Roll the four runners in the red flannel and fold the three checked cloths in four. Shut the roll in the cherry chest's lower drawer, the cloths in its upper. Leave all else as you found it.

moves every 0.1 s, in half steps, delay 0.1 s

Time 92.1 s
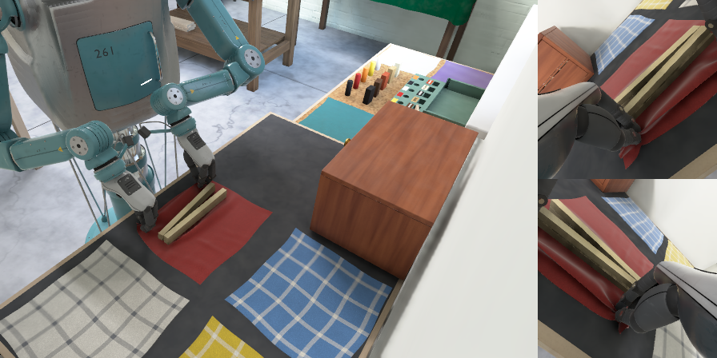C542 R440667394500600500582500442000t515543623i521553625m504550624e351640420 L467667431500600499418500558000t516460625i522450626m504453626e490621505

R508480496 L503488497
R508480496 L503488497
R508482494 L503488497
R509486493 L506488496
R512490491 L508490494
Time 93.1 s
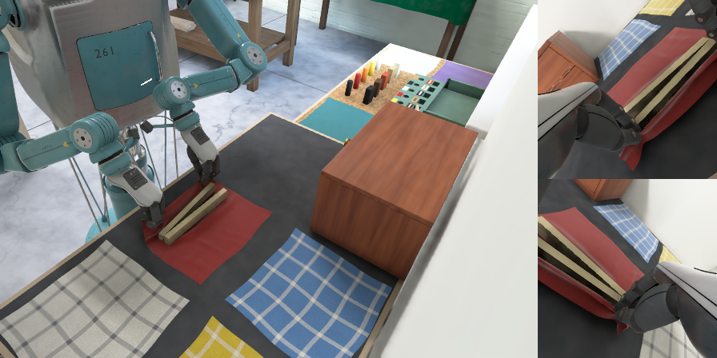C542 R446660390500600500582500442000t515543623i521553625m504550624e359639416 L470662429500600499418500558000t516460625i522450626m504453626e492618503

R517500489 L514498490
R517502489 L514500490
R517504489 L516500491
R517504489 L516500491
R514502490 L514500490
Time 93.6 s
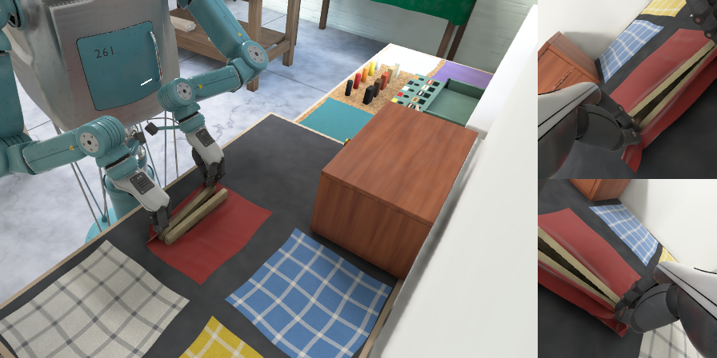C542 R450660387500600500582500442000t515543623i521553625m504550624e364638414 L473661426500600499418500558000t516460625i522450626m504453626e492617503

R511502493 L512500491
R506502494
L503500497
R501500498
L500500500
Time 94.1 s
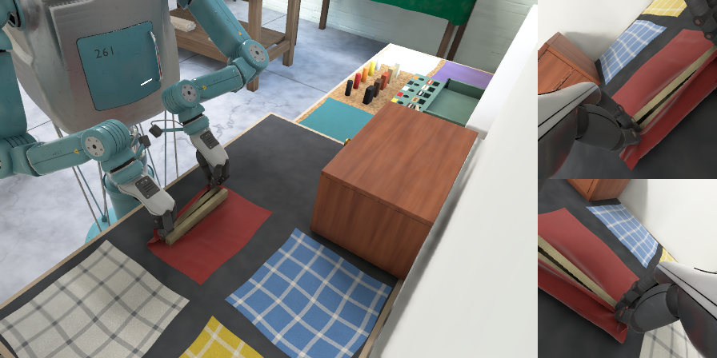C542 R452661385500600500582500442000t515543623i521553625m504550624e366638413 L476661424500600499418500558000t516460625i522450626m504453626e493617503

hold
hold
hold
hold
hold
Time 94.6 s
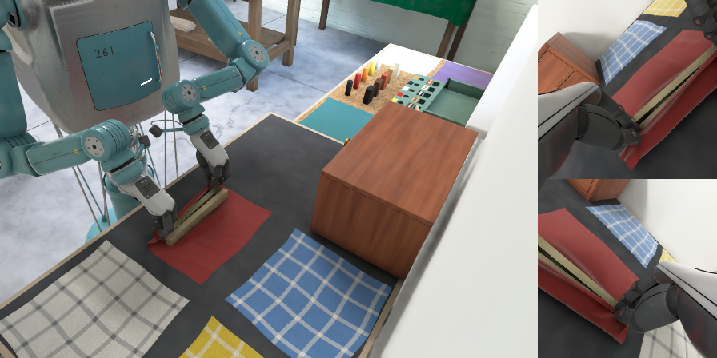C542 R453661385500600500582500442000t515543623i521553625m504550624e366638413 L476661424500600499418501558000t516460625i522450626m504453626e493617503

hold
hold
hold
hold
hold
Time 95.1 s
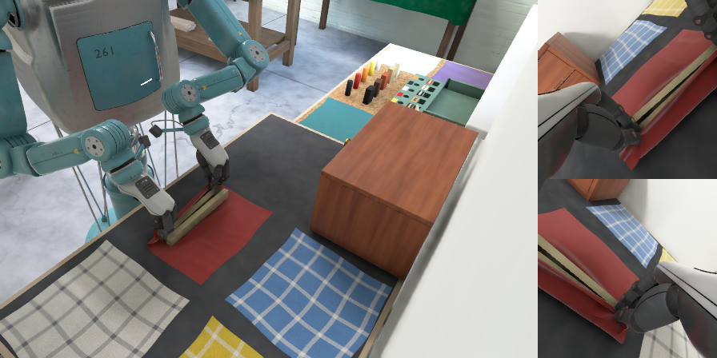C542 R453661385500600500582500442000t515543623i521553625m504550624e366638413 L476661424500600499418500558000t516460625i522450626m504453626e493617503

hold
R503500499 L503500499
L506500496
R506500496 L509500493e506492496
R508502494 L512500491
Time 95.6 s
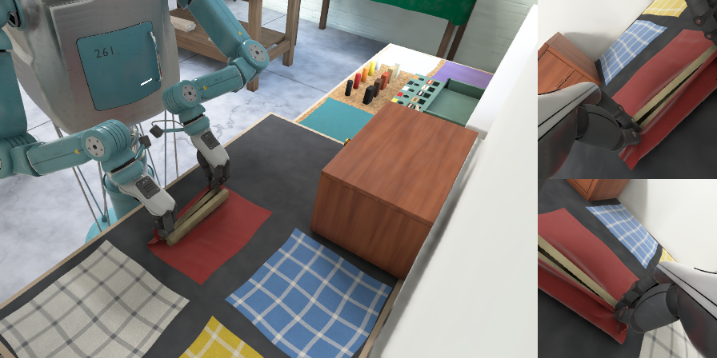C542 R453661385500600500582500442000t515543623i521553625m504550624e366637413 L476662424500600499418500558000t516460625i522450626m504453626e493616503

R511502493 L513500492
R511500493 L516500491
R511500493 L515498488
R509500493 L515498488
R508500494 L514500490
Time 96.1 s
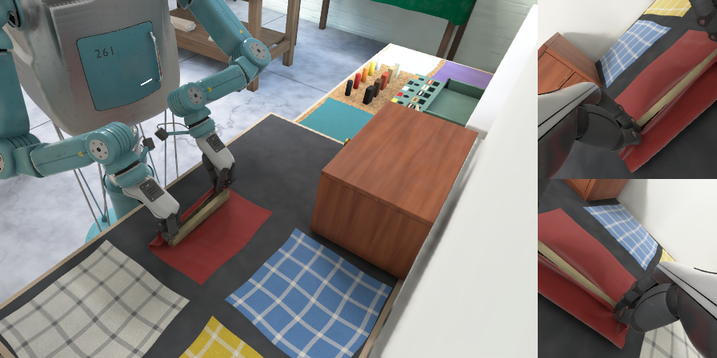C542 R455661383500600500582500442000t515543623i521553625m504550624e369637412 L480661422500600499418500558000t516460625i522450626m504453626e494615501

R511502493 L514502490
R511502493 L514502490
R509502493 L514502490
R509504493 L514502490
R509504493 L513502492
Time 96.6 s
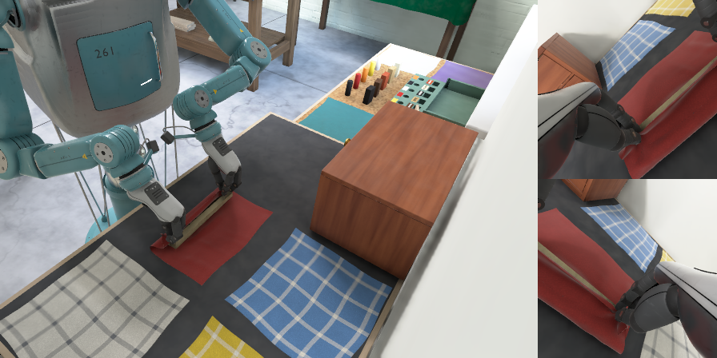C542 R458661381500600500582500442000t515543623i521553625m504550624e371636412 L484662419500600499418500558000t516460625i522450626m504453626e494614501

R508504494 L511502493
R506504496 L506502494
hold
hold
hold
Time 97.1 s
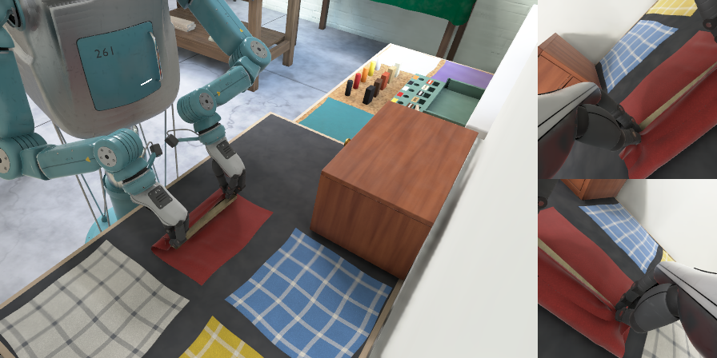C542 R460662380500600500582500442000t515543623i521553625m504550624e373636411 L486662417500600499418500558000t516460625i522450626m504453626e494613500

R500500500
hold
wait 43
R499498502 L499498502
R497496503 L497496503
R494494504 L494492506
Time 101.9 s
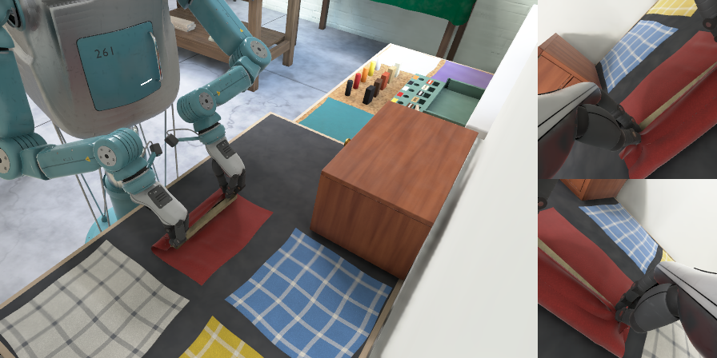C542 R460662380500600500582500442000t515543623i521553625m504550624e372636411 L486662417500600499418501558000t516460625i522450626m504453626e494613500

R490492505 L489490507
R487490508 L486492510
R483492511 L483494511
R480498514 L480496514e501500503
R478500515 L478498515e501500503
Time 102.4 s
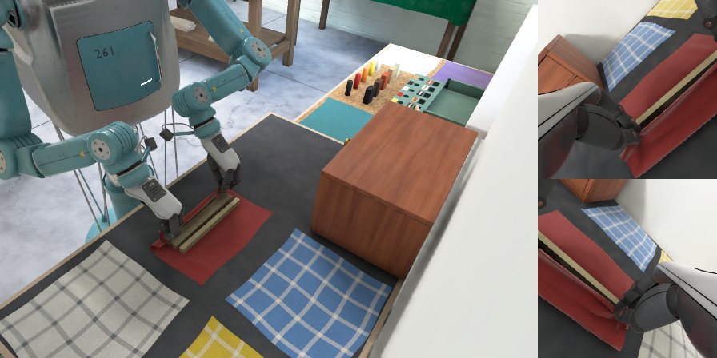C542 R456660383500600500582500442000t515543623i521553625m504550624e370636412 L482660420500600499418501558000t516460625i522450626m504453626e494614501

R477500517 L475500517
R474502519 L474504519
R475502517 L475502517
R475502517 L477502517
R478504515 L478502515
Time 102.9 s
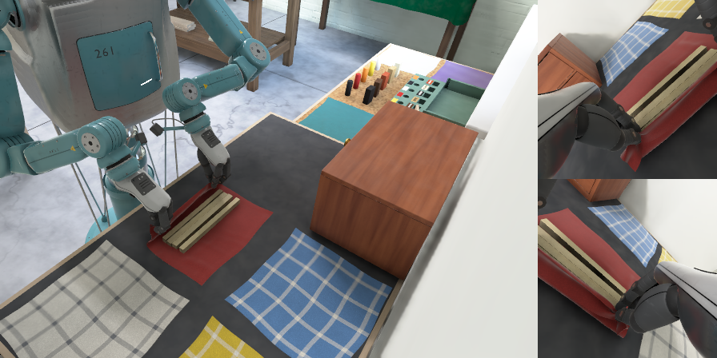C542 R450660387500600499582499442000t515543623i521553625m504550624e364638414 L476660424500600499418501558000t516460625i522450626m504453626e494615502

R479504516 L478506515
R480508514 L480510514
R481512512 L481512512
R481516510 L483514511
R483514511 L483514511
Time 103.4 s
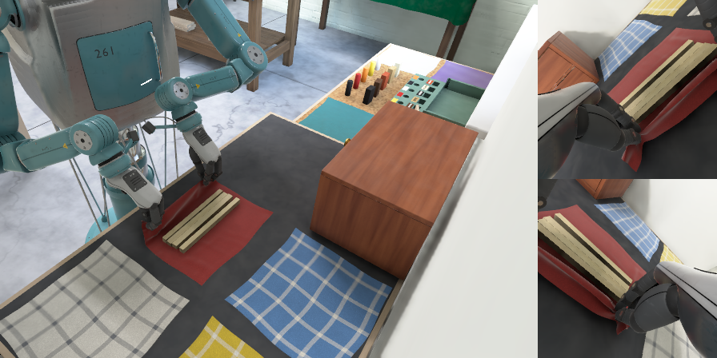C542 R444662391500600500582500442000t515543623i521553625m504550624e358639417 L470662428500600499418501558000t516460625i522450626m504453626e492618503

R483514511 L483514511
R485514512 L483514511
R488514509 L488514509e497502501
R492514506 L492512506
R492512504 L494512504
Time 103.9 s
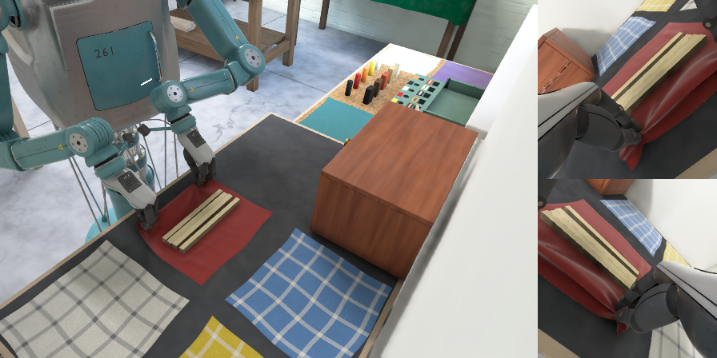C542 R440666394500600500582500442000t515543623i521553625m504550624e352640420 L467666431500600499418501558000t516460625i522450626m504453626e490620505

R495510502 L494512504
R497508501 L497508503
R497506501 L499506502
hold
hold
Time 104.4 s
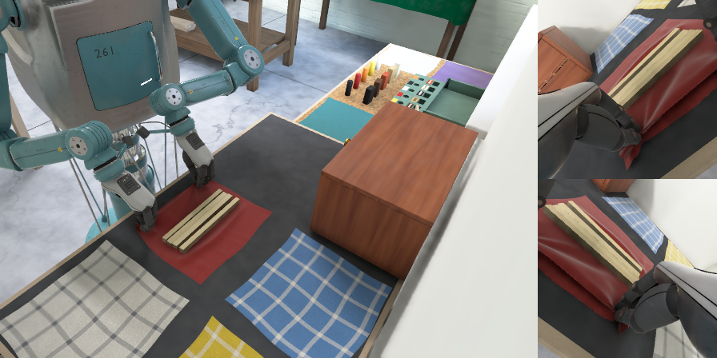C542 R439668394500600500582500442000t515543623i521553625m504550624e351640421 L466668432500600499418501558000t516460625i522450626m504453626e490621505

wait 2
R497500501t504529485i498478489m501493496 L497500501t504465481i496524487m501510493
R497502503t502511494i499493496m500504499 L495502502t502484492i498507496m500497498
R494502504t500489500i500511499m500515501 L495502502t500508499i499487500m500483500
R494500504t500481501i500517500m499516501 L495500502t500517500i499481500m500479501
R495500502t500478502i500518500m500516501 L494500504t500521501i500481499m501479501
R495500502t500487502i500510501m500508501 L494500504t499513501i500484499m500490500
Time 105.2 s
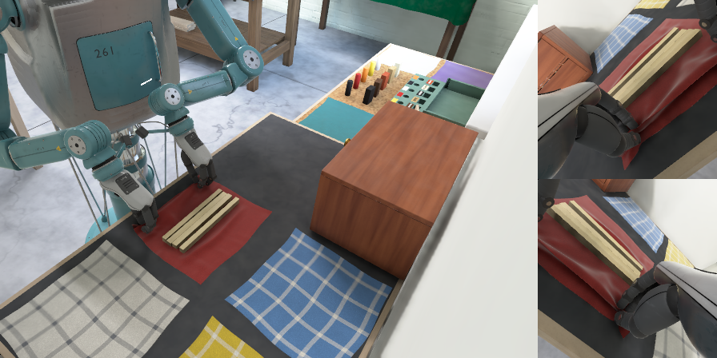C542 R438668395500600500582500442012t515535623i521562625m504563625e349640421 L465668432500600499418500558010t516465624i521440625m504439625e489621505

R494500504t500496500i500502500 L495500502t500504500i500494500
R494500504 L495500502i500501501
R497500503t500501500 L494500504
R497500503 L494500504i500503500
R494496504 L497498503
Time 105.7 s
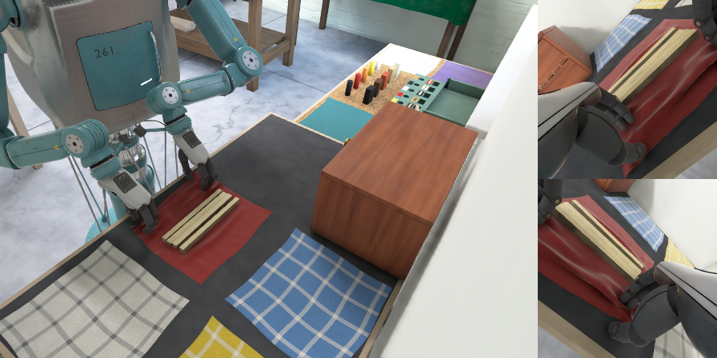C542 R437668396500600500582500442033t515523624i521571625m504571626e348640422 L463668433500600499418501558033t515477624i521428626m504429625e489622505

R495492502 L497492503
R497486501 L497486503
R499480502 L497482501
R499478502 L500478500
R497482501 L500480500
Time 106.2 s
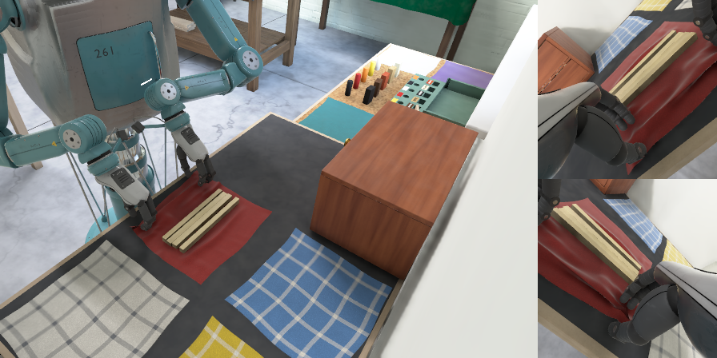C542 R436665397500600500582500442033t515523624i521571625m504571626e348640422 L462666434500600499418501558033t515477624i521429625m504429625e489622505

R500488500 L498488499
hold
hold
L502500501
Rt500497500i500503500m500503500 Lt500501500i500499500
R502498501t500491500i500509500m500508500 L504496501500504500500
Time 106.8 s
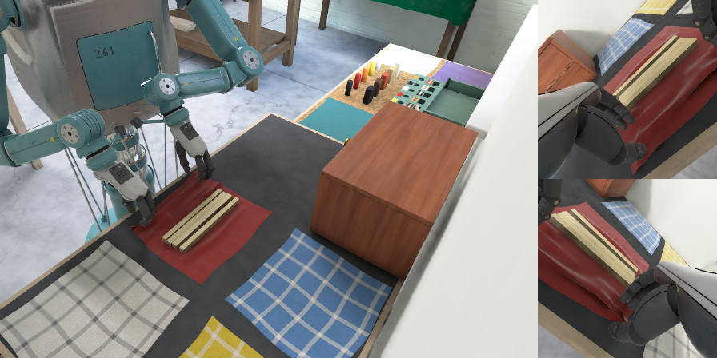C542 R436663397500600500582500442033t515523624i521571625m504571626e348640421 L462663434500600499418501558033t515477624i521429625m504429625e489621505

R506496500t500486500i500514500m500513500 L510494501500510500500
R511494500t500483500i500516500m500516500 L518488502500518500500
R515492499t500482500i500517500m500517500 L525484502500524500500e536474519
R517490500 L527482501500526500500e541468523
R517488500 L529482502502528501500
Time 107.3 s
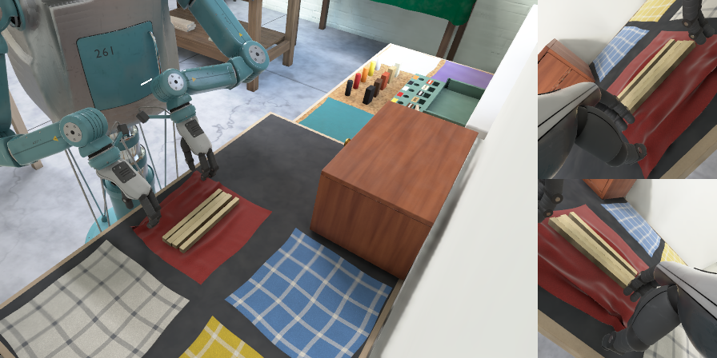C542 R438661397500600500582500442071t515504625i521590625m504590626e351640420 L466660434500600499426501567034t515478624i521429625m504429625e494618508

R519490500 L530482500502528501500
R521492501 L530482498500530500500
R523494502 L534486495500530500500
R527496503 L534492493500530500500
R528498506 L536494489499530502500
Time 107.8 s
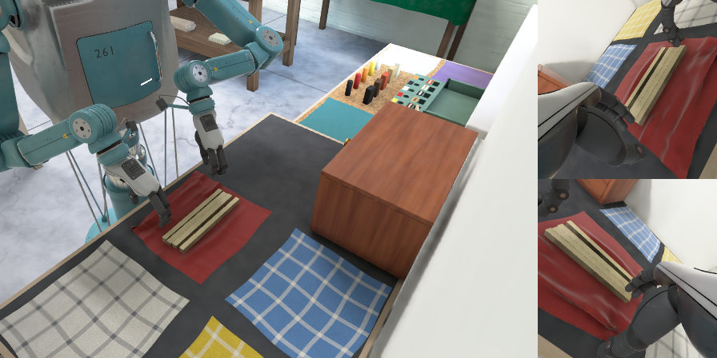C542 R443659397500600500582500442084t515497624i521596625m504596626e357640419 L474656434501600500446500584034t515478624i521428625m504429625e503610515

R528500504 L538494488499532502500
R530500504 L536496487500532500500
R530500504500498500500 L536496487500532500500
R530500506 L536496487500532500500
R530500506 L538494488500530500500e518466509
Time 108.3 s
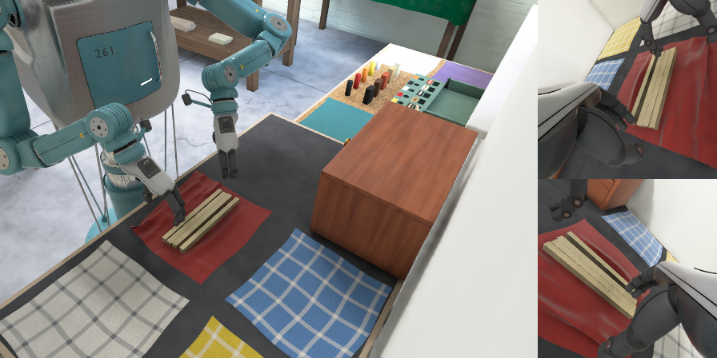C542 R451659398500600500582500443084t515497624i521596625m504596626e365640420 L483655431500600500473500596034t515478624i521428625m504429625e509603520

R528500504 L536496489500530500500
R530498504e521492484 L536496487499532502500
R530500504e518486472 L536496487499532502500
R528500504e518488479 L536494487500532500500
R530500504501498498500e519488481 L536494487500532500500
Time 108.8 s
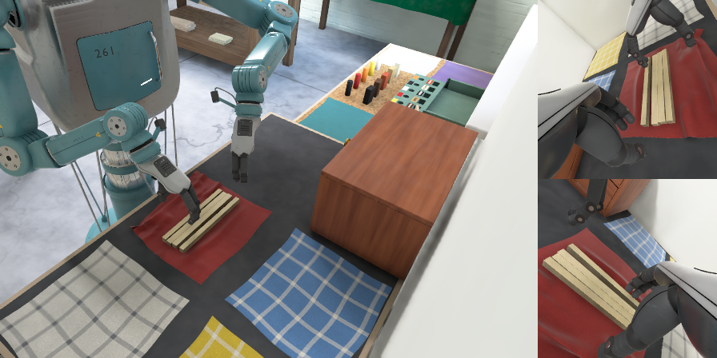C542 R459659399500600500582500443084t515497624i521596625m504596626e372638417 L493653428500600500502500600034t515478624i521428625m504429625e513595521

R530500506e521488478 L536494487500532500500
R528500504e523488483 L536496487500532500500
R528500504e524488485 L536496487500530500500
R528502506e522486486 L534496487498530499500
R524506504e517488487 L529498485498528499500
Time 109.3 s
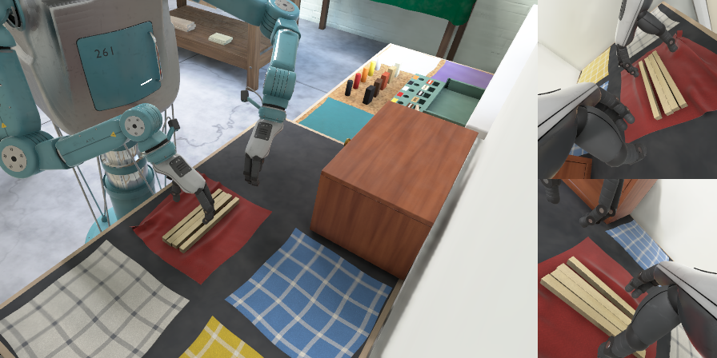C542 R467659400500600500583500444084t515497624i521596625m504596626e378635412 L503652424500600501530499595034t515478624i521428625m504429625e513591516

R516510503 L521500482500524500500
R506518502 L514504479500518500500
R502522501 L509504480501516498500
R500522500 L507504479501514498500
R500522500 L508506477500514500500
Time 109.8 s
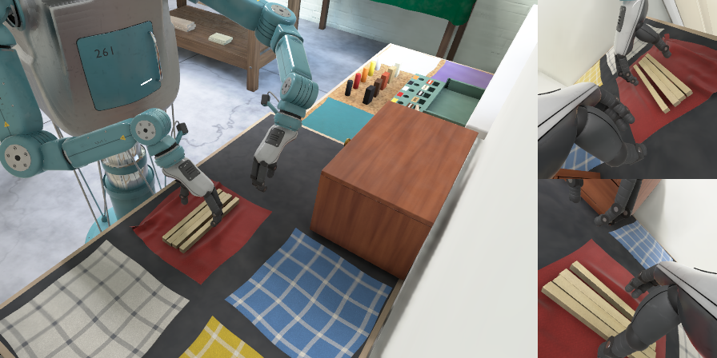C542 R471662401500600500583500444084t515497624i521596625m504596626e380634411 L508652419500600500549500587034t515478624i521428625m504429625e510592508

R500522500 L507506479500512500500
R500518500 L505504485500508500500
R502512501 L503502491500506500500
hold
hold
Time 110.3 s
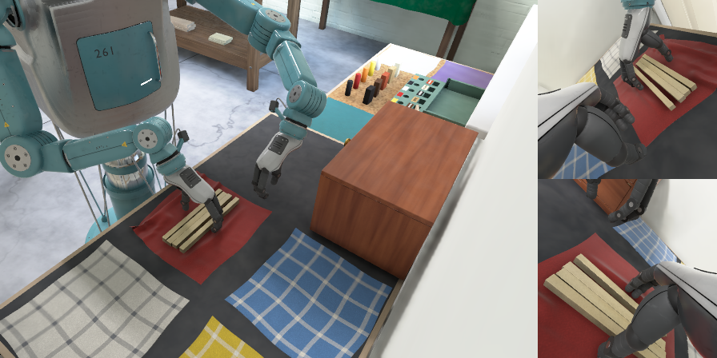C542 R471667401500600500583500444084t515497624i521596625m504596626e379635412 L510653415499600500557500582034t515478624i521428625m504429625e506593499

hold
Rt500502500i500497500m500498500
Rt500505500i500495500m500496500
Ri500495500m500496500
Rt500504500i500495500m500495500
Rt500504500i500494500m500495500
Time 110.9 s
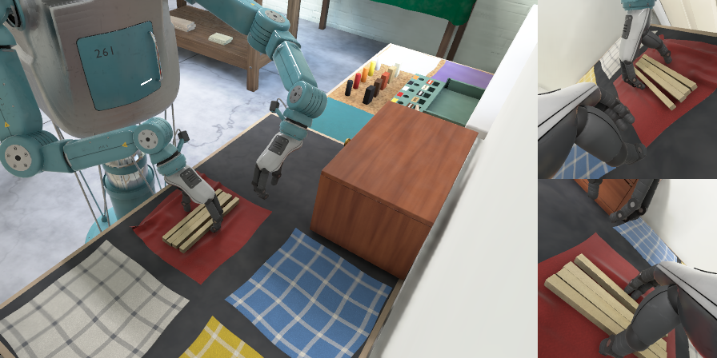C542 R471667401500600500583500444075t515502625i521591625m504592626e379635412 L510653415500600500558500582034t515478624i521428625m504429625e506593499

Rt500504500i500495500m500495500
Rt500504500i500495500m500495500
Rt500504500i500495500m500495500
Rt500504500i500495500m500495500
Rt500504500i500495500m500495500
